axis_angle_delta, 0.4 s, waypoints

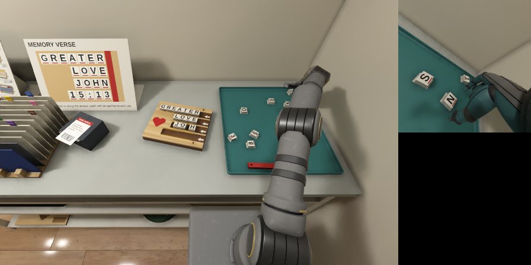R 650 -268 54, -1 0 -100, 93 -36 -1, 33, tips 13 7 105, 13 71 106, 6 36 62. Base. Head 0 53. Camera 15 158 634, 61 0 -80, 0 -100 0

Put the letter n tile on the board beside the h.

position: 0.5 0.5 -2.1; rotation: 0.71 -0.71 0.00 0.7; gripper: 2.8; thumb: 0.0 0.4 0.0; index: 0.0 -0.4 0.0; middle: 0.0 0.0 0.0
